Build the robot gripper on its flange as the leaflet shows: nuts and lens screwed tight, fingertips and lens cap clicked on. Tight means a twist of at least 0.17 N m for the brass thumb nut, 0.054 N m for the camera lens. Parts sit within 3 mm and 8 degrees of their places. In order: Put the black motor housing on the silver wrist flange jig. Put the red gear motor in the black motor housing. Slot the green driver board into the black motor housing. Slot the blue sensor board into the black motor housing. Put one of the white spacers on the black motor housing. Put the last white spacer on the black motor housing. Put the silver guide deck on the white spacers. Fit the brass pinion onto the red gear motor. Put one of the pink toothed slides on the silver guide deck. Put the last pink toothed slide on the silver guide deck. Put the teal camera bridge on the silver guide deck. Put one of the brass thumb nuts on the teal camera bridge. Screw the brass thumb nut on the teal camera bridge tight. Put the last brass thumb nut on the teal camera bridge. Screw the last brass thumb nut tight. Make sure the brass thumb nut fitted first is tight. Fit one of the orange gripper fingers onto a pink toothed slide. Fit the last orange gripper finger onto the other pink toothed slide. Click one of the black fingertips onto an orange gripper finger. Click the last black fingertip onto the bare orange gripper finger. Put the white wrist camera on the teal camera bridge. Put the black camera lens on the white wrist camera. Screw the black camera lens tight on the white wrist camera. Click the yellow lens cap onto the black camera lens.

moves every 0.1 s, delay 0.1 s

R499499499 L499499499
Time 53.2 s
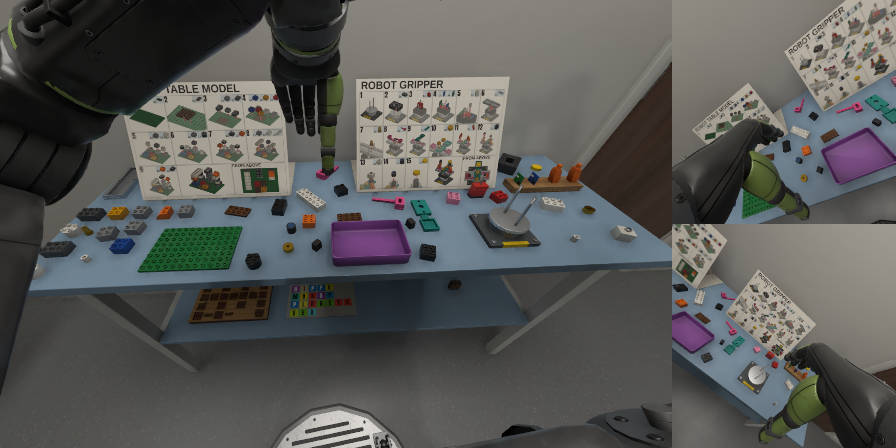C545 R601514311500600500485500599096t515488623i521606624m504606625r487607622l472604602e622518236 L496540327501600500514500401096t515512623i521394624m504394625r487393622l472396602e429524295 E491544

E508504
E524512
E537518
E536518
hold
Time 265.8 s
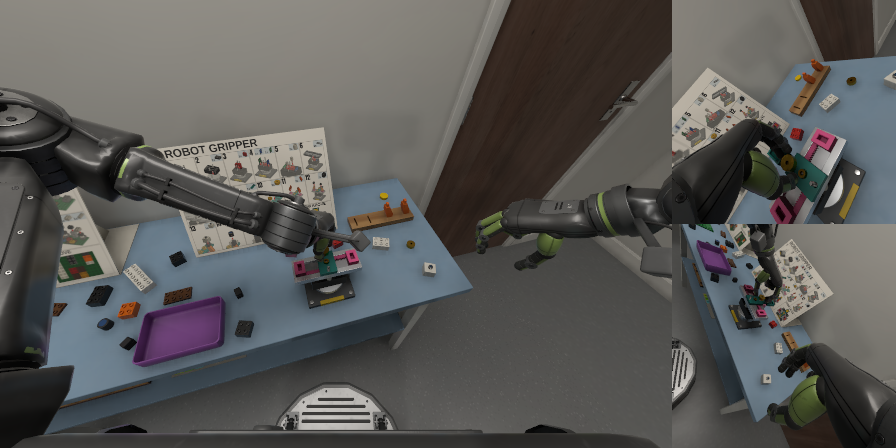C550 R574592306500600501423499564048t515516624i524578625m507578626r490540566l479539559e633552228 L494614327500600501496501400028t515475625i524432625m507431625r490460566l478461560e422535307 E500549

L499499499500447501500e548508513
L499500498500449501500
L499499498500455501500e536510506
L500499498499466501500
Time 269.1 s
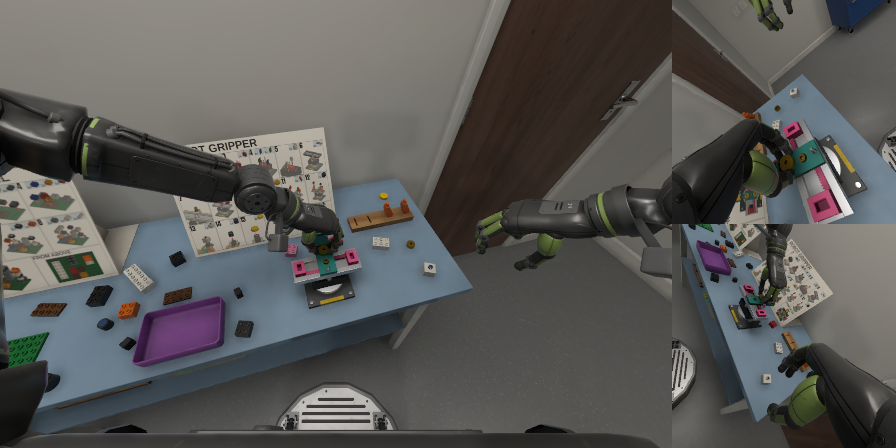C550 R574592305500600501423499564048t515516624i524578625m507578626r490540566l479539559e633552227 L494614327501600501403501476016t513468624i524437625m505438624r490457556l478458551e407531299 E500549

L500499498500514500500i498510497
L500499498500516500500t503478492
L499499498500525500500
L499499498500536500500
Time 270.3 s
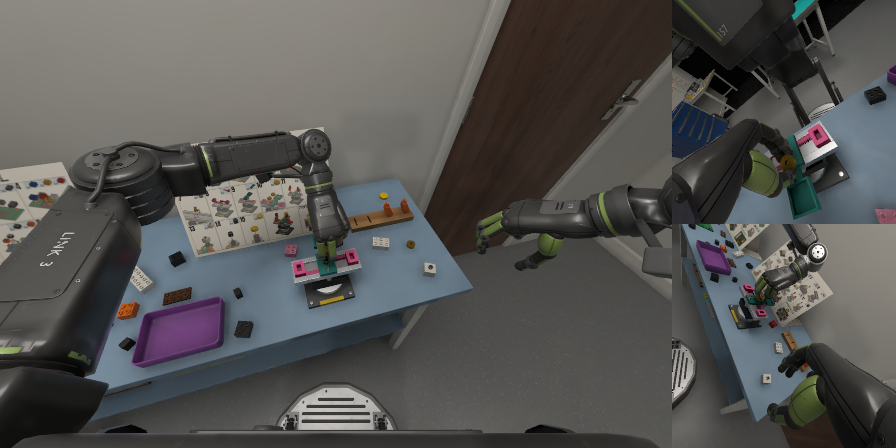C550 R574592305500600501423499564048t515516624i524578625m507578626r490540566l479539559e633552227 L494614327501600499490501599016t515469624i524437625m505439624r490457556l478458551e436553311 E500549

L499499499500532501500t502477491m500507496e527498502
L498499499501516501500t500479492i499511496m500506497
L498499499501505501500t500480493i499510496m500505497
hold
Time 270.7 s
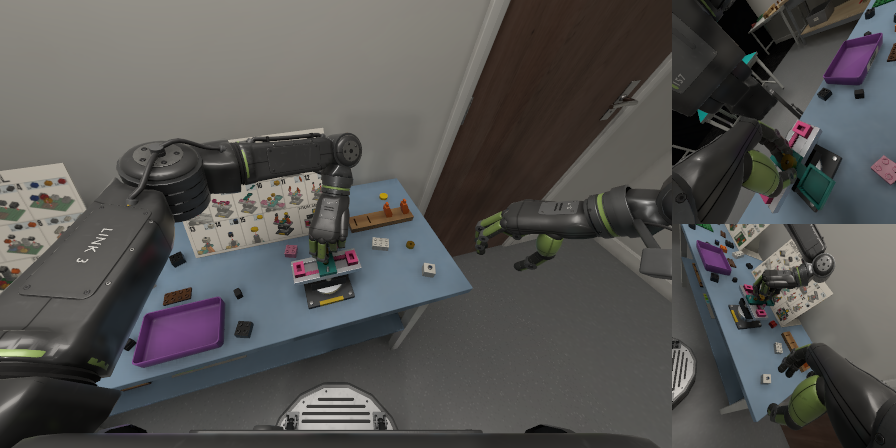C550 R574592305500600501423499564048t515516624i524578625m507578626r490540566l479539559e632552227 L494615327501600499527501596016t516468624i524437625m505439624r490457556l478458551e443553311 E500549

hold
L498498498501478501500t500489497i499506499m500504499
Re500501501 L497498498501455501500t500499500i500501500m500501500e467501497
L497498498501447500500t500502500i500498500m500498500
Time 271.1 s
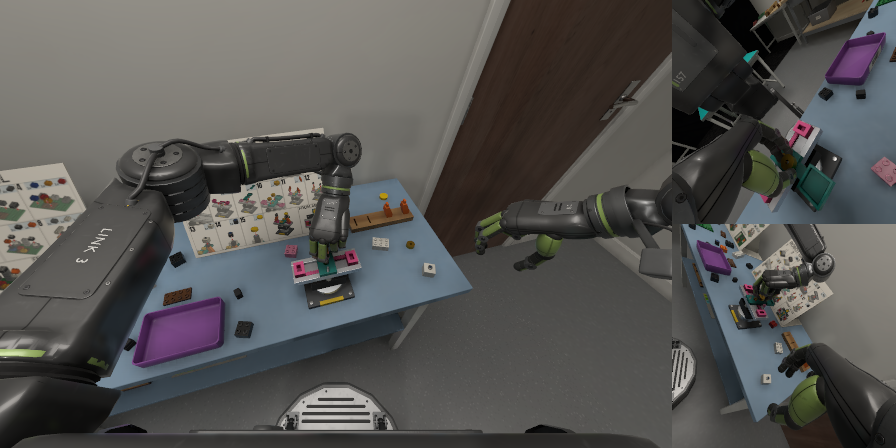C550 R574592305499600501423499564048t515516624i524578625m507578626r490540566l479539559e632552227 L494615327501600499506501600017t515469624i524437625m506438624r490457556l478458551e436553311 E500549

L497498498501446501500t501503500i500495500m500496500e453499492
Re500501501 L498499499500445501500t501502499i500495500m500496500e452496488
L498500499500445500500i500498500
L498500499500446500500e456489482
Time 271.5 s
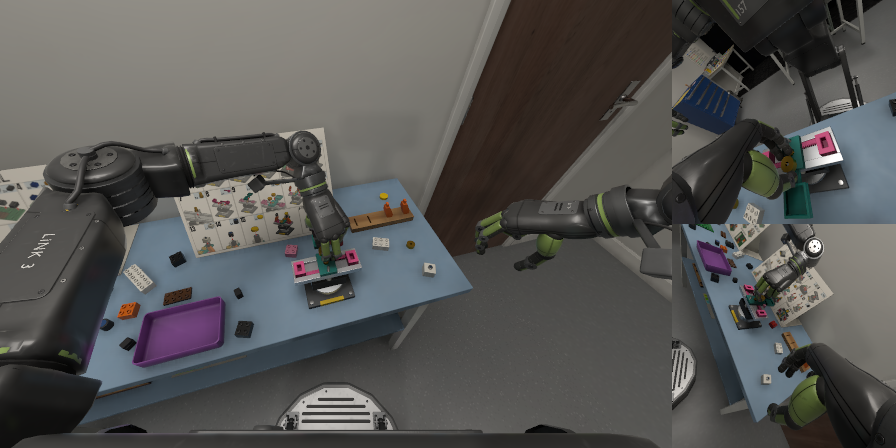C550 R574592305500600501423499564048t515516624i524578625m507578626r490540566l479539559e633552227 L494614326500600500433500574025t515473624i524432625m506434625r490457556l478458551e416552307 E500549

L498499499501447500500
L498499499501452500500t500501500r500501502l500501501e473477484
L499499499501459499500i500499500m500499500r500503503l501502503
L499499499501465499500t500502501r500502506l501503504e498464492
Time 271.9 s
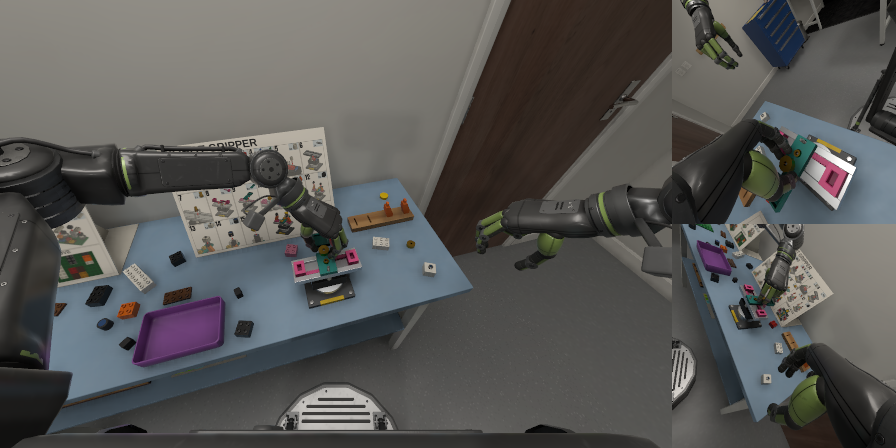C550 R574592306500600501423499564048t515516624i524578625m507578626r490540566l479539559e633552227 L494614327500600500401500511026t515474624i524433625m506433625r490458557l478459552e405542301 E500549

L499499499500473499500m501498501r500501504l501501505e508459495
L499498499500480500500r500500503
L499499499501484500500r500500502l500500503
L499499499501485500500i499499501r500500502e522467497
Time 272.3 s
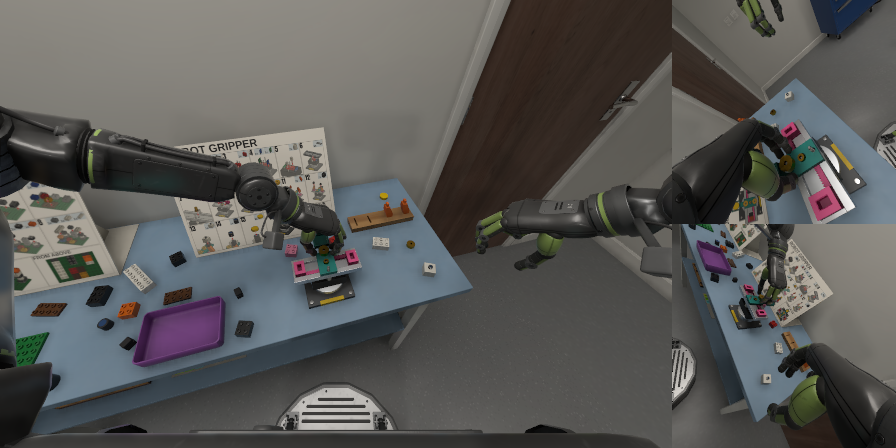C550 R574592306500600501423499564048t515516624i524578625m507578626r490540566l479539559e633552228 L494615327500600501404500473029t515475624i524432625m506432626r490459562l479460557e410526299 E500549

L498499498500485500500r500500502l500500502e518476497
L499499498499485500500r500500502
L500499498500483500500r500500502e487518502
L499500499500474500500e477539505
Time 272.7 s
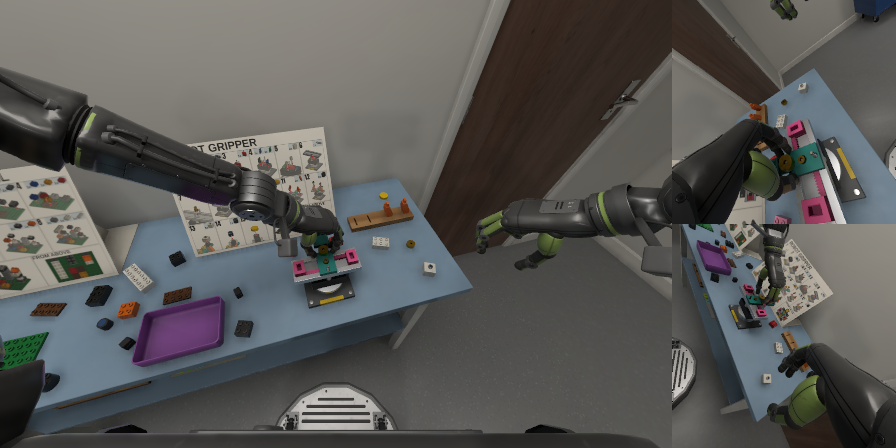C550 R574592306499600501423499564048t515516624i524578625m507578626r490540566l479539559e632552228 L494614326500600500412500453029t515475624i523431626m506431626r490460565l478461559e411523298 E500549

L498499501501465500500r500500501
L499498501501458500500
L501498500501453500500
L501498499501449500500e538508519
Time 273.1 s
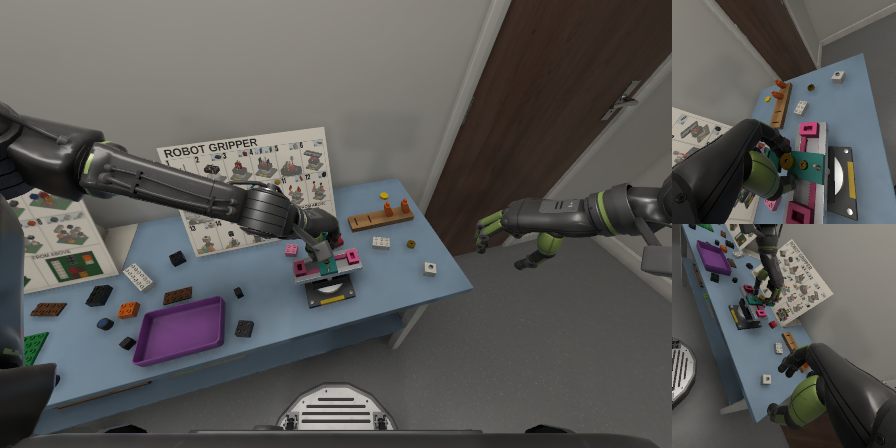C550 R574592306500600501423499564048t515516624i524578625m507578626r490540566l479539559e633552227 L494614326500600500449500414029t515475624i523431626m506431626r490460566l478461559e412535303 E500549

L501498499501447501500
L500498499500446501500e552504516
L499500498500446501500
L499500498500449501500e545506509
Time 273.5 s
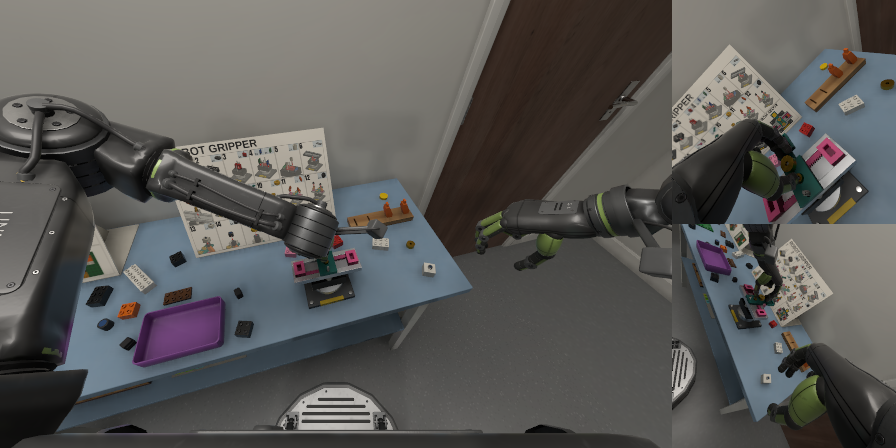C550 R574592306500600501423499564048t515516624i524578625m507578626r490540566l479539559e633552228 L494614327500600500516500401029t515475624i523431626m506431626r490460566l478461559e426537308 E500549

L500500498500456501500
L500500499500467501500e527505503
L499500498499482501500
hold
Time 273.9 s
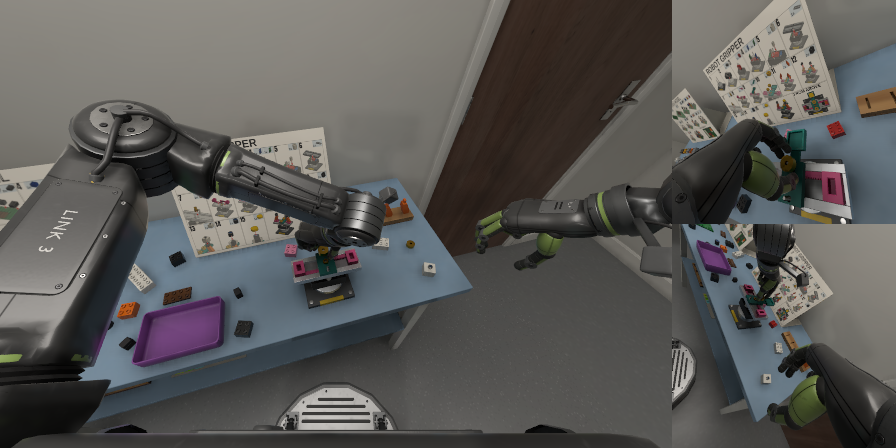C550 R574592306500600501423499564048t515516624i524578625m507578626r490540566l479539559e632552228 L494614326499600500575501433029t515475624i523431626m506431626r490460566l478461559e442540311 E500549

L499499499500500500500
L499499499
Lt500495500i500506500m500506500
hold
